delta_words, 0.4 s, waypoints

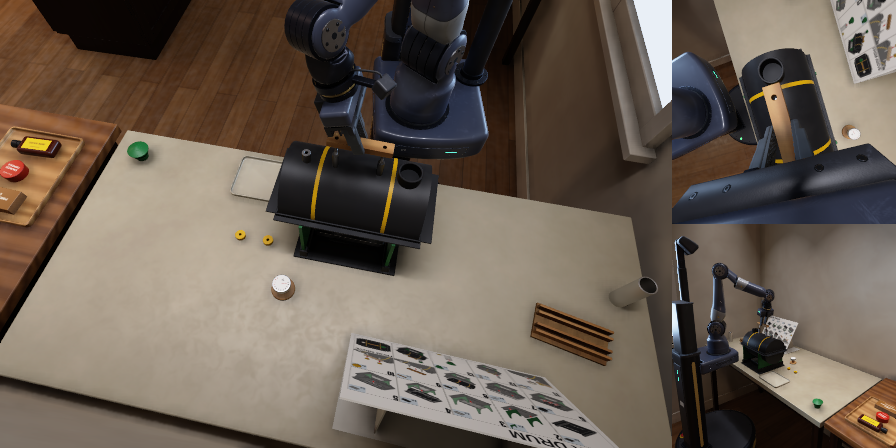R 51 547 460, 32 94 -8, -22 -1 -98, 23. Base. Camera 1630, 1 88 47, 100 -1 0

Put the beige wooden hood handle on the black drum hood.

R down 4 tipaway 1 tipleft 1 close 22 B500500500
